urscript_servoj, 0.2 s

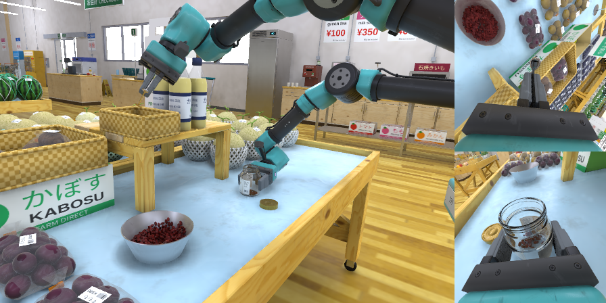R joints 21 73 62 61 75 42, 699 -236 43, 17 97 -19, 98 -18 0, 69. L joints -19 64 54 -58 75 -11, 846 120 353, 25 53 -81, 69 49 54, 3. Camera 367 709 403, 40 -88 -25, -91 -42 4
servoj([0.3684, 1.2689, 1.0877, 1.0715, 1.3053, 0.7342]) # right
rq_move(69) # right
servoj([-0.3383, 1.1113, 0.9469, -1.0088, 1.3155, -0.1858]) # left
rq_move(247) # left

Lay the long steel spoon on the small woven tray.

servoj([0.3687, 1.2712, 1.0866, 1.0711, 1.3046, 0.7331]) # right
rq_move(96) # right
servoj([-0.3483, 1.2139, 0.7989, -1.0216, 1.3724, -0.2138]) # left
rq_move(253) # left
